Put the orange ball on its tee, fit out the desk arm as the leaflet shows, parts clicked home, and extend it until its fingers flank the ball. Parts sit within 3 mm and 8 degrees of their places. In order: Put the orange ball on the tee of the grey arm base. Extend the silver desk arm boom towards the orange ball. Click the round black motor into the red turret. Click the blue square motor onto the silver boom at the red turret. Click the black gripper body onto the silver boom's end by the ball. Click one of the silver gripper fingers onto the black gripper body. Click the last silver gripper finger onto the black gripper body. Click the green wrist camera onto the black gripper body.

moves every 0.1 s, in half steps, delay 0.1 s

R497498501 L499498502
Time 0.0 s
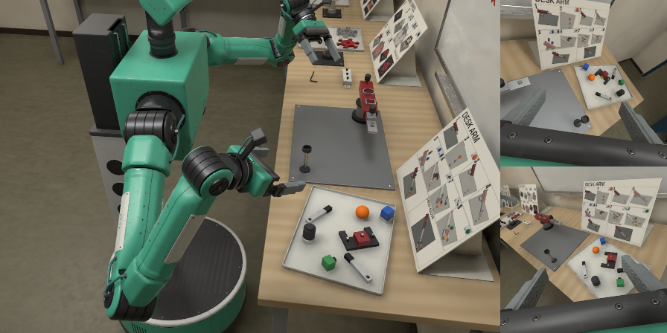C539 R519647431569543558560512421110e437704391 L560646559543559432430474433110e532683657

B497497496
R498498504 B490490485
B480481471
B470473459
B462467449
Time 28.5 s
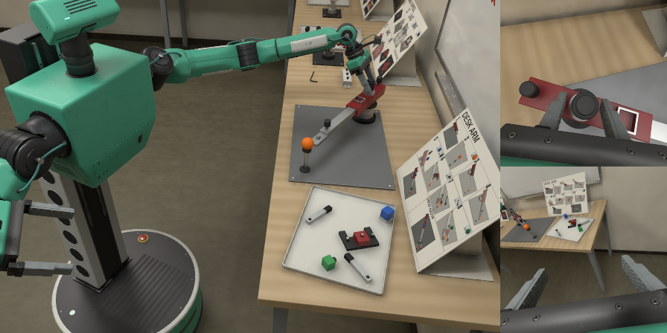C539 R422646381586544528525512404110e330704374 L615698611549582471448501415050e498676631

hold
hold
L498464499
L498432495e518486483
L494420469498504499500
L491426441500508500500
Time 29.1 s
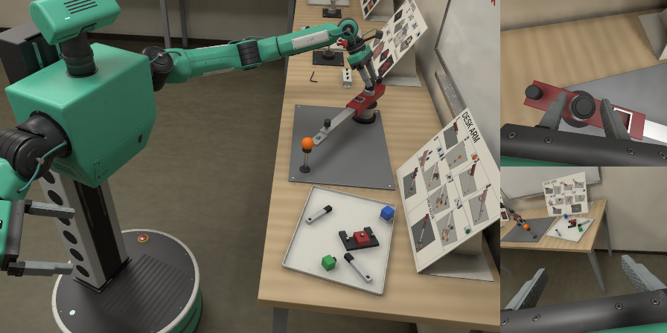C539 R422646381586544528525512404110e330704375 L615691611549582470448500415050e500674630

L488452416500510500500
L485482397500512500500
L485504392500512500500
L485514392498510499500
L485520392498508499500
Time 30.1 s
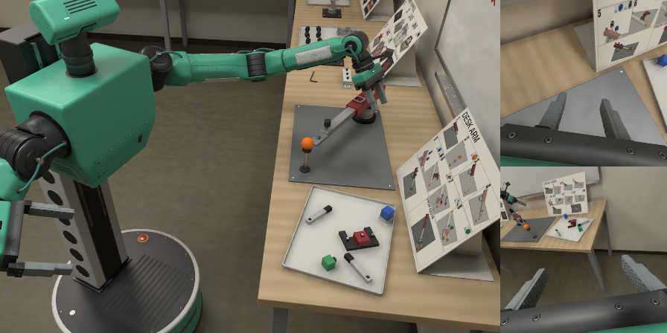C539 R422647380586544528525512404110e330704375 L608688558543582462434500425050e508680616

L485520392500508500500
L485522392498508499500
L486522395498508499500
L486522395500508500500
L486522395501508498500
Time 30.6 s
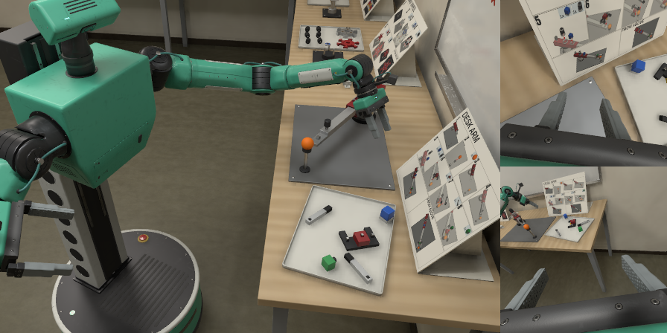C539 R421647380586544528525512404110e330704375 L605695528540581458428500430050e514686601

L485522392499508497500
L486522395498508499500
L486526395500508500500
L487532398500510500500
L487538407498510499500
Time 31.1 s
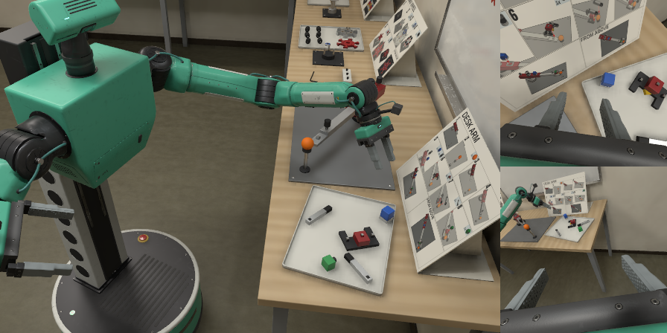C539 R421647380586544528525512404110e330704375 L601703495537581455422500437050e518689579

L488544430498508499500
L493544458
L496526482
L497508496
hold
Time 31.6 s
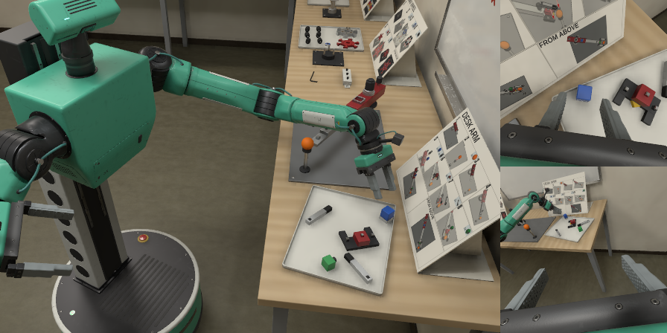C539 R421647380586543528525512404110e330704375 L599713481535581453420500440050e518692571

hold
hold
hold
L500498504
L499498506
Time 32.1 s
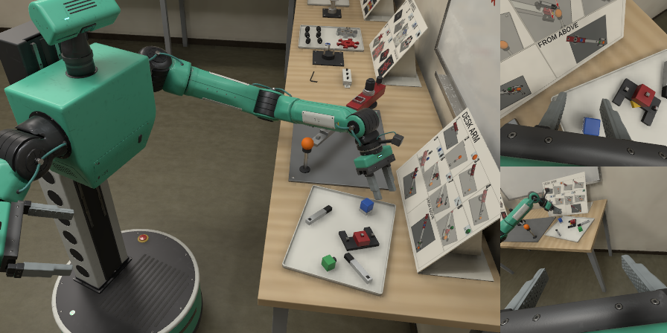C539 R421647380586543528525512404110e330704375 L599713481535581453420500441050e518692571

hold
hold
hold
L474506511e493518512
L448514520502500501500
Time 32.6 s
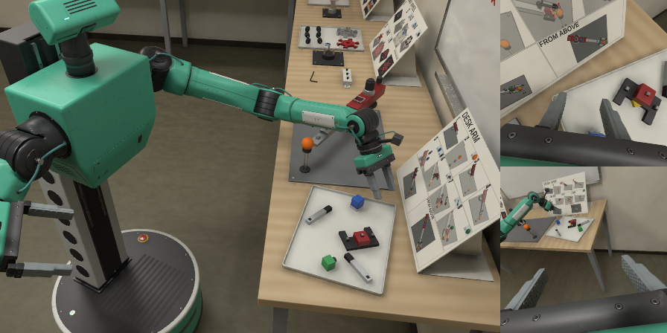C539 R421647380586543528525512404110e330704375 L599713482535581453420500440050e518692572

L434520526
L434524526502498501500
L454536518
L477544508
L494548503
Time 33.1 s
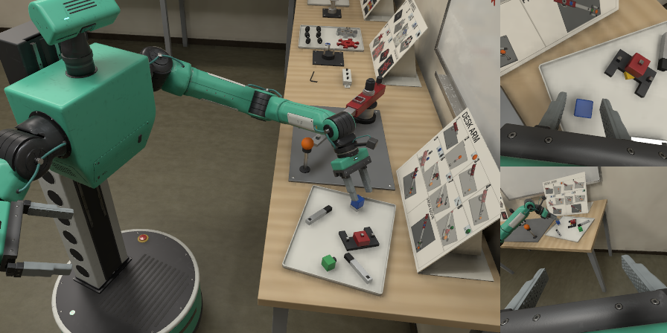C539 R421646380586543528525512404110e330704375 L584721487535582455420501440050e513700584

L499542502
L499524502
hold
hold
hold
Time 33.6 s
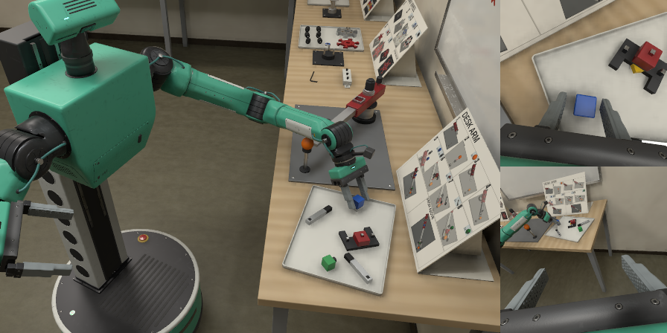C539 R421647380586543528525512404110e330704375 L584728487535582454420500440050e511703585

L497502501499500502460
L497502501499500502460
L499502502500500500460
hold
hold
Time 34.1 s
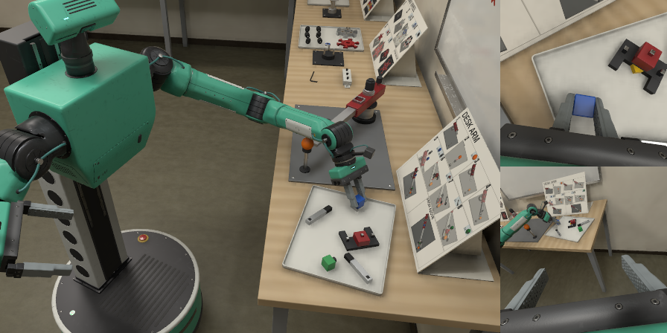C539 R421647380586543528525512404110e330704375 L584728487535582454420500440028e511703585

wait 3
L499476506
L500448516
L505432546500498500500
L508440575500496500500
L514450592500494500500
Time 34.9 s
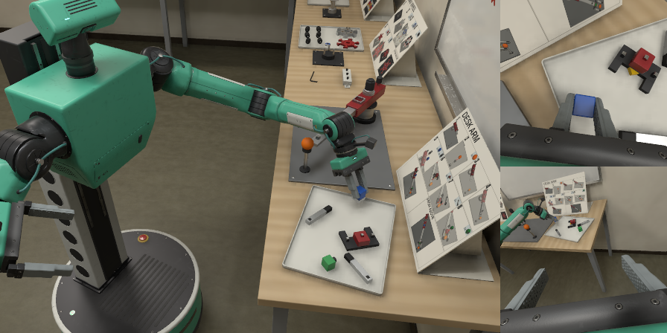C539 R422647380586544528525512404110e330704375 L585719492535582455421500439028e512700588

L515462594499494502500
L516466597499494502500e486484556
L515466599500494500500
L515468599500494500500
L515470599500494500500
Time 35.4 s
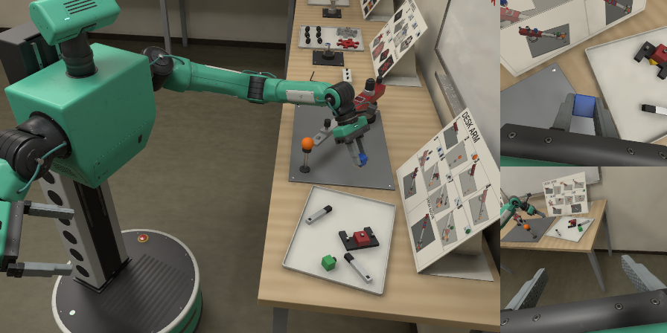C539 R421647380586543528525512404110e330704375 L589708517537582457424500435028e509694605

L515470599500496500500
L514468596500496500500
L515468599500494500500
L515470599500494500500
L515470599500494500500
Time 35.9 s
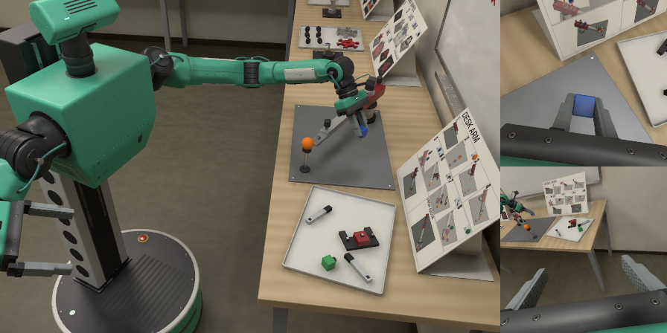C539 R421646381586543528525512404110e330704375 L594700544539582458427500431028e503687620

L513470598500494500500
L514468596500494500500
L514468596
L513470598500494500500
L515476599500494500500
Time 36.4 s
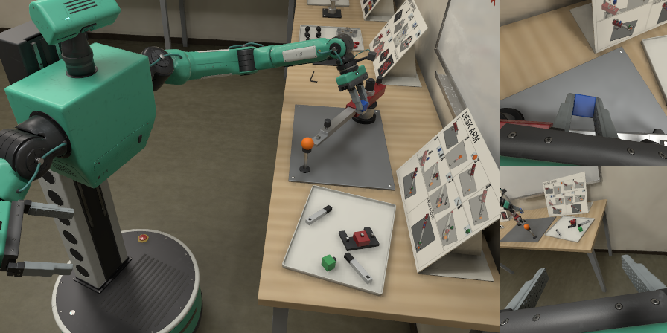C539 R421646381586543528525512404110e330704375 L598692571541582460431500428028e498679631

L514484601501494498500
L512498595501492498500
L509518568
L504532539500496500500
L502522517
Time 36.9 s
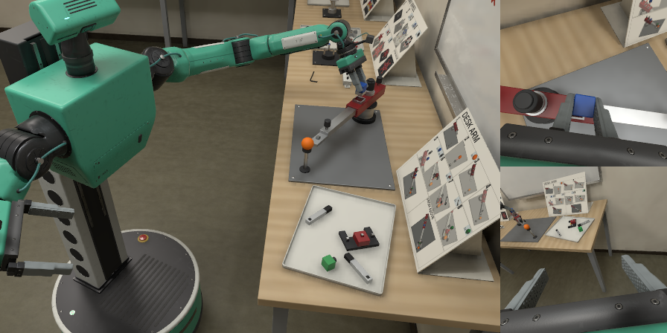C539 R421646381586543528525512404110e330704375 L602691595543582463435500424028e493674637

hold
hold
hold
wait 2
L496498498
L496496495
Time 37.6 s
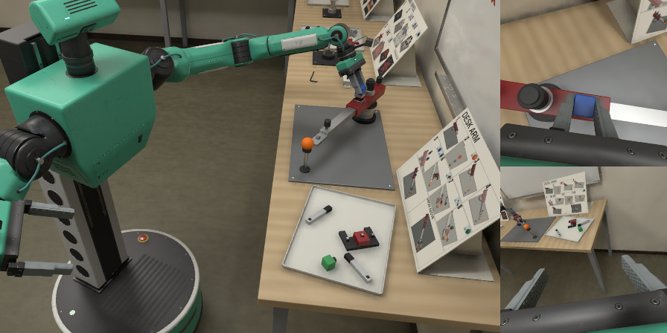C539 R422646381586544528525512404110e330704375 L603694598544582463436500423028e492675638

L496496498
hold
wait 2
L499498497
L498500495
L497508496
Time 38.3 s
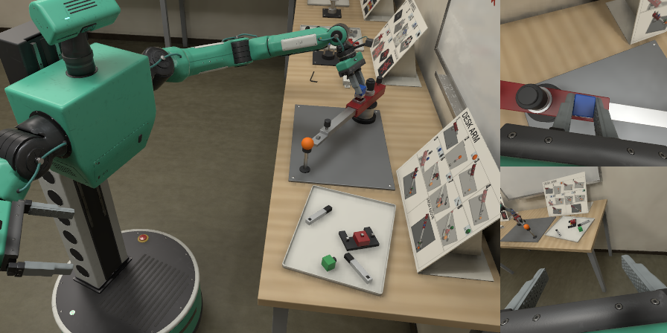C539 R422646381586544528525512404110e330704375 L603694597544582463436500423028e492675637

L498516499
L498520499
L498522499
L500516500
hold
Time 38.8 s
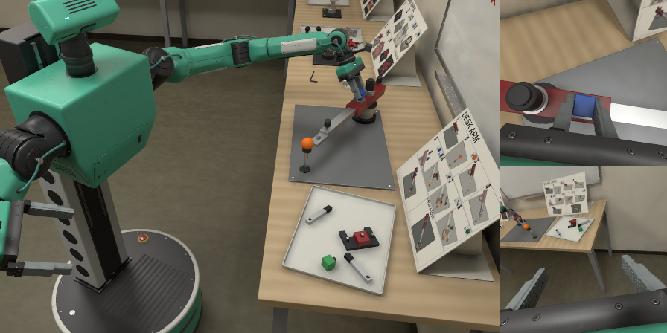C539 R421646381586543528525512404110e330704375 L603699596544582463436500423028e491676638

hold
hold
L499500502
L499496502
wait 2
L499496502500500500514
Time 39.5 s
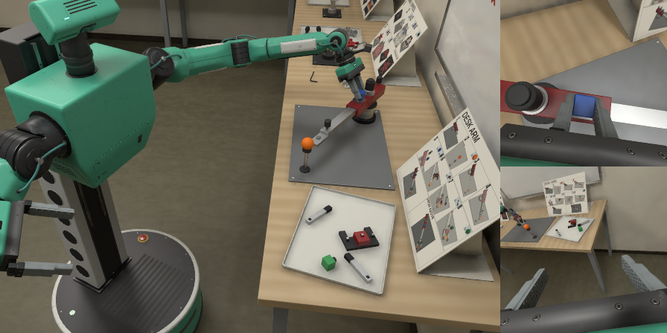C539 R421646381586544528525512404110e330704374 L603699596544582463436500423028e491676638

hold
hold
hold
hold
hold
L497468501
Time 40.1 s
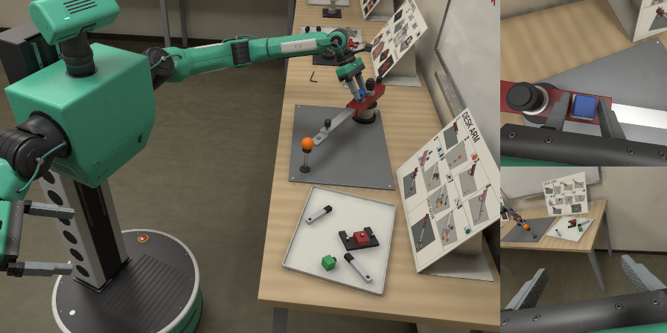C539 R422646381586544528525512404110e330704375 L603698596544582463436500423042e491676638

L497440494500502500500
L490440460500506500500
L484462423500510500500e527512471
L481484404502514501500
L481498397502518501500
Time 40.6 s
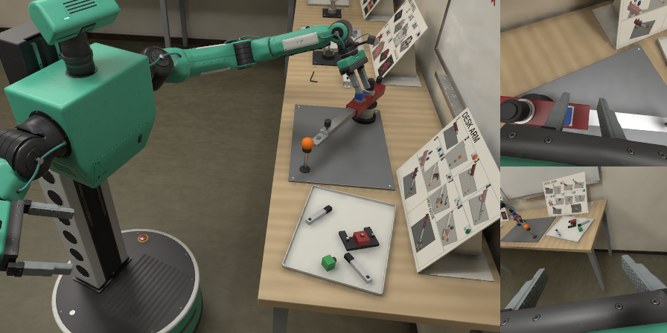C539 R421646381586544528525512404110e330704375 L601688585542582461432500427042e495676634

L481506397500518500500
L479512396500516500500
L478512397500514500500
L480512398500514500500
L480514398500514500500
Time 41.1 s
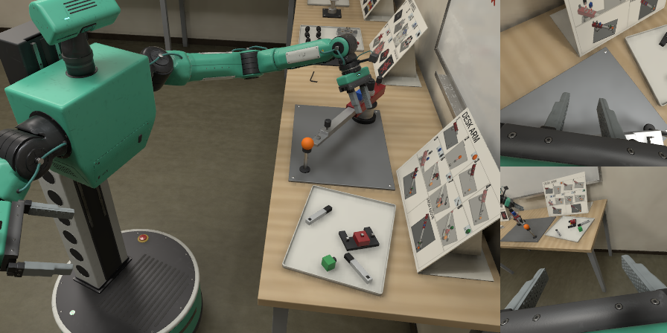C539 R422646381586544528525512404110e330704375 L596691557535583456421501438042e502681625

L480514398500512500500
L480514398499512502500
L481512397500514500500
L480512398500514500500
L479514400500514500500
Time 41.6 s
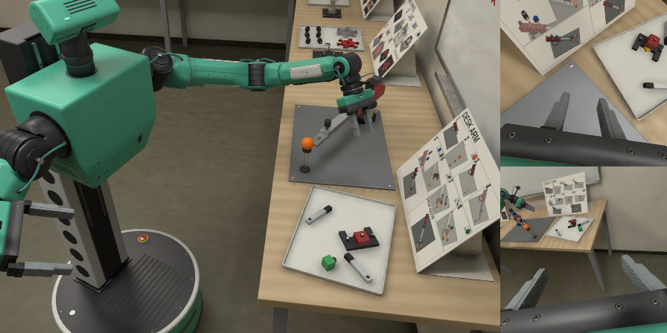C539 R422647380586544528525512404110e330704375 L590696526528583452414500450042e511687607

L481514401500512500500
L482512399498512499500
L480512398498514499500e520516425
L481514401500514500500
L481514401501512498500
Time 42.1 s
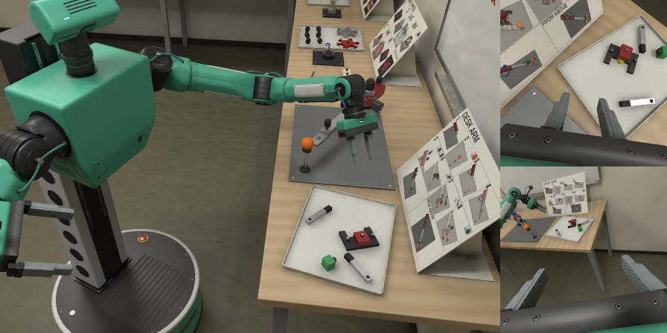C539 R421647380586544528525512404110e330704375 L586700500522583449408500460042e515690593

L481514401501512498500
L481514401500514500500
L481516401500516500500
L479526405500516500500
L482532411500514500500
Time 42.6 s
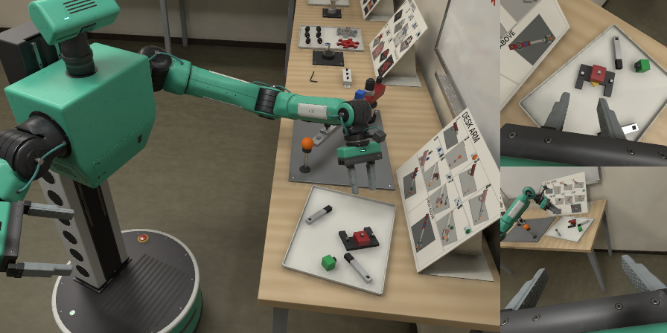C539 R421647380586544528525512404110e330704375 L580706470514583447403500474042e519691568

L486538433500512500500
L491538461499508497500
L496524486
L498506499
hold
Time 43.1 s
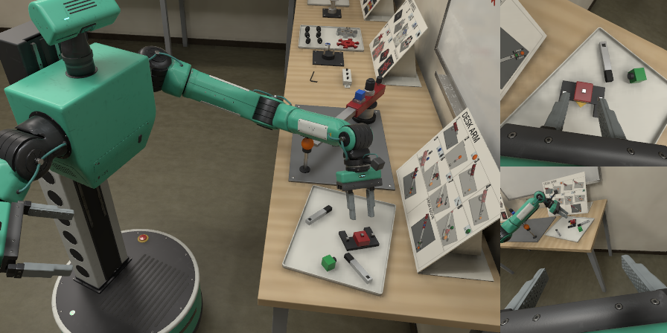C539 R421647380586543528525512404110e330704375 L578714459511583446402501480042e518692560

hold
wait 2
L500498504
L499500506
hold
hold
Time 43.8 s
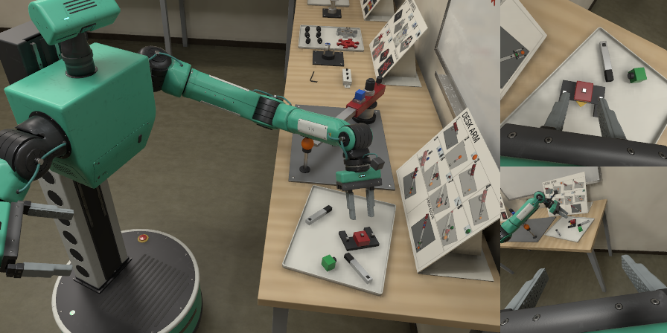C539 R421647380586543528525512404110e330704375 L578714459511583446402501480042e518693560

hold
L503514486
L506532472
L505544469
L504546472500500500500
L501544485e489518474
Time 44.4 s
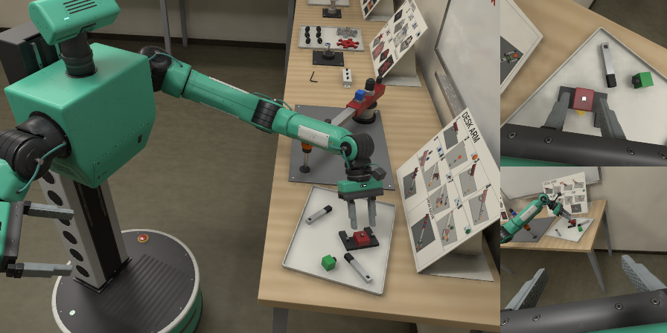C539 R421647380586543528525512404110e330704375 L579720454511583446402500480042e517694555

L500536496
L500520504
L498506504
L499498502
hold
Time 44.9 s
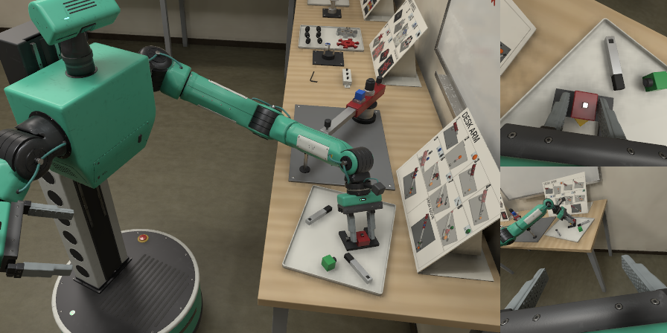C539 R421647380586543528525512404110e330704375 L579728452511583446402500480042e515697552

hold
hold
L499498502500500500460
L499498502500500500460
L498498504500500500460
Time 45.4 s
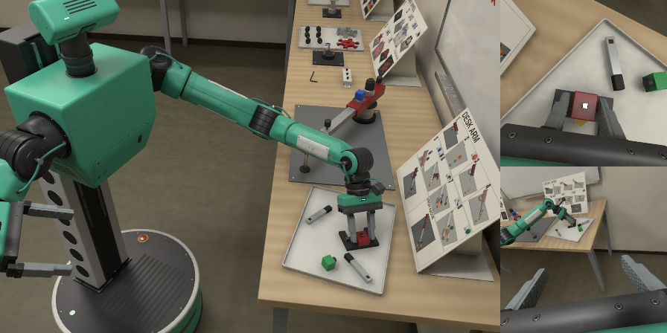C539 R421647380586543528525512404110e330704375 L579728452511583446402500480042e515697552

L498498504500500500490
L499498502500500500490
L499498502500500500490
hold
hold
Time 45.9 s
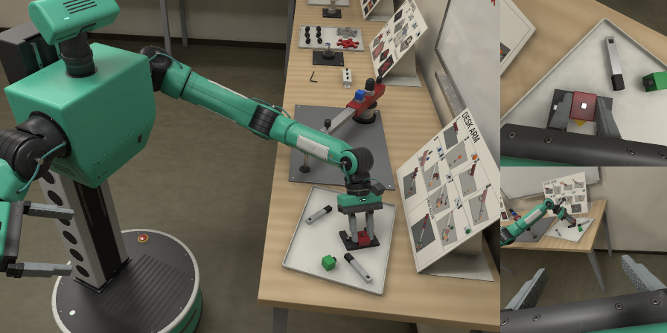C539 R421647380586543528525512404110e330704375 L579728452511584446402500480033e515697552

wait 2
L499470506500496500500
L497442514500488500500
L493434537498480499500
L488444560497474501500
L488458560499470502500
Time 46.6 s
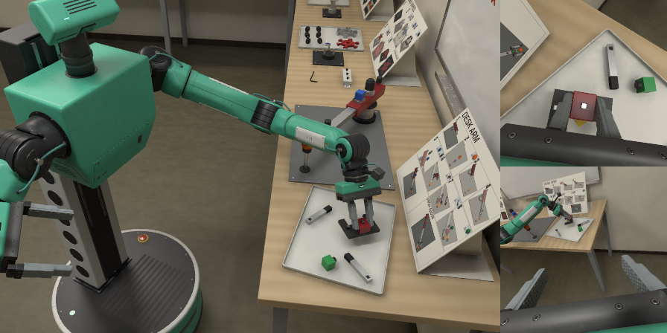C539 R421647380586543528525512404110e330704375 L578718457518583447405501469033e517695557

L491470550500466500500
L493474546500462500500
L493474551500462500500e497508530
L490474556500464500500
L488472560499462502500
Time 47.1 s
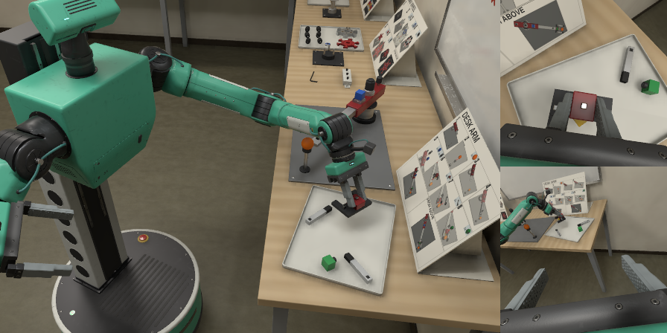C539 R421647380586543528525512404110e330704375 L576709471534583456421500439033e517696570

L488470564499462502500
L486470568502464501500
L487470570502464501500
L485470569500462500500
L484470571500462500500
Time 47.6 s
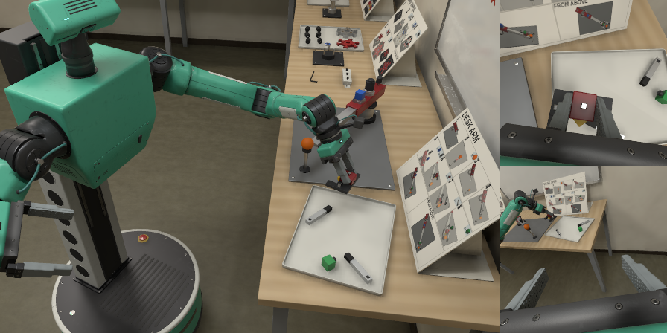C539 R421647380586543528525512404110e330704374 L573701489547583471447500415033e516696581

L485470574500462500500
L485468574502464501500
L484470571502464501500e502468538
L484470571500462500500e505446550
L483468573500462500500e504440552
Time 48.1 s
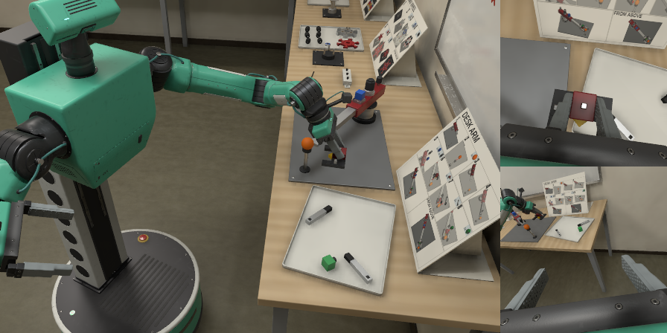C539 R421647380586543528525512404110e330704375 L569693508555583489480500402033e515692591

L483468575499462502500e501440548
L483470573501462503500e499444545
L484476568502462501500e497444539
L484480564500462500500e495448534
L484484559500462500500e494456533
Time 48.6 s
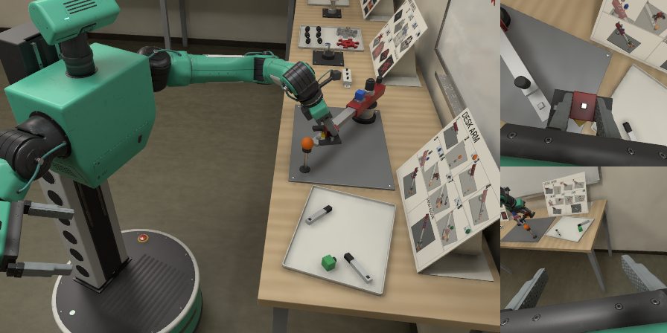C539 R421647380586543528525512404110e330704375 L565686527555583509517500401033e515675605

L484490555499464502500e495456522
L487498550500464500500e495458518
L487504545500462500500e496460516
L486516543500462500500e496470512
L487524541500462500500e495472513
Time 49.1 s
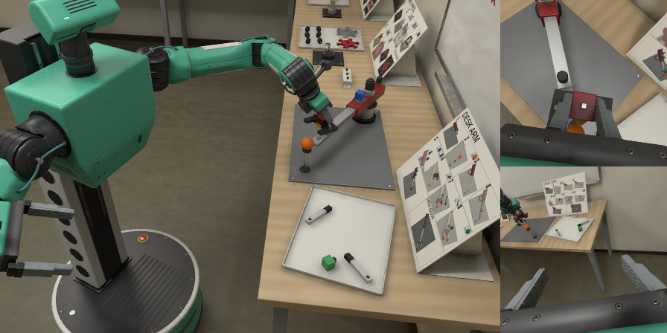C539 R421647380586543528525512404110e330704375 L561687542547583529553500415033e513662613

L489536533500462500500e499474506
L491544525500464500500e503486495
L494542515500470500500e507486492
L495536509499478502500e506488489
L496520503500488500500e506496489
